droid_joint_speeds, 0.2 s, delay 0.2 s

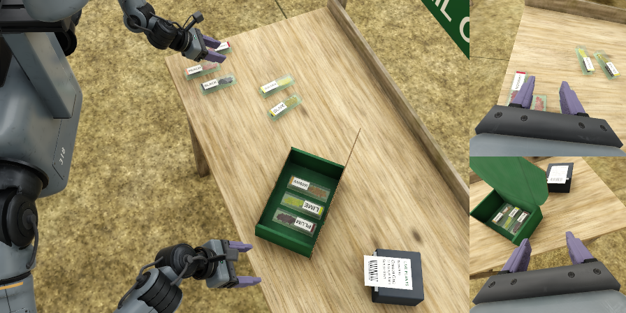R joints 8 60 -37 130 -22 -52 -104, 464 -216 161, 72 18 -67, 24 -97 0, 70. L joints -52 92 -16 119 34 -38 -94, 374 491 83, 74 22 -63, 28 -96 0, 50. Torso joints 474. Base. Camera 454 -551 1289, -2 48 -88, 100 0 -2

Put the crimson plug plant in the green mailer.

[0.01, 0.00, 0.01, -0.01, -0.01, 0.01, 0.01, 0.26, 0.12, 0.06, -0.19, -0.05, 0.01, 0.01, 0.12, 0.47, 0.001, 0.000, 0.000, 0.00]
